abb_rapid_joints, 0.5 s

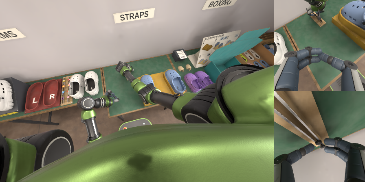R joints -23 29 55 -41 -83 -29, 713 -66 809, 62 3 -79, 27 93 25, 23, tips 0 -21 130, 12 19 130, -12 19 131. L joints 0 -23 139 49 -104 50, 382 95 958, 60 -32 -73, -62 -76 -17, 0, tips 0 6 128, 12 -3 130, -12 -3 130. Torso joints 638. Base. Camera 90 -14 1620, 39 -10 -92, -25 -97 0
T_ROB_R: MoveAbsJ [-22.6,29.4,55.3,-40.6,-82.6,-29.4], vmax, fine, tool0;
T_ROB_R: g_MoveTo 22.5;
T_ROB_R: Set_thumb [0.0,-20.6,129.5];
T_ROB_R: Set_index [11.5,19.1,130.4];
T_ROB_R: Set_middle [-11.5,19.1,130.8];
T_ROB_L: MoveAbsJ [0.0,-23.5,139.0,49.4,-103.7,49.6], vmax, fine, tool0;
T_ROB_L: g_MoveTo 0.0;
T_ROB_L: Set_thumb [0.0,6.0,128.2];
T_ROB_L: Set_index [11.5,-3.0,130.3];
T_ROB_L: Set_middle [-11.5,-2.8,130.4];
Set_torso [637.9];
Set_base [0.0,0.0,0.0];

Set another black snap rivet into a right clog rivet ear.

T_ROB_R: g_MoveTo 4.7;
T_ROB_R: Set_thumb [0.0,-11.0,129.5];
T_ROB_R: Set_index [11.5,9.8,130.4];
T_ROB_R: Set_middle [-11.5,9.7,130.8];
T_ROB_L: Set_thumb [0.0,6.4,127.8];
T_ROB_L: Set_index [11.5,-2.8,129.6];
T_ROB_L: Set_middle [-11.5,-2.8,129.5];
